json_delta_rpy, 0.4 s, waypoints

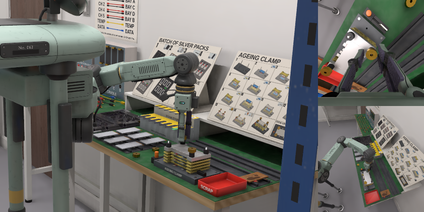R 633 -29 909, 0 0 -100, 80 60 0, 33. Base. Camera -547 -1298 1424, 63 74 -23, 77 -64 4

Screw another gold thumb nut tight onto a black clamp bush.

{"arm": {"position": {"x": -6.6, "y": 14.4, "z": 45.5}, "rotation": {"roll": -0.1, "pitch": 0.0, "yaw": 15.7}}, "base": {"forward": -0.2, "left": 0.2, "turn_left": 0.0}}
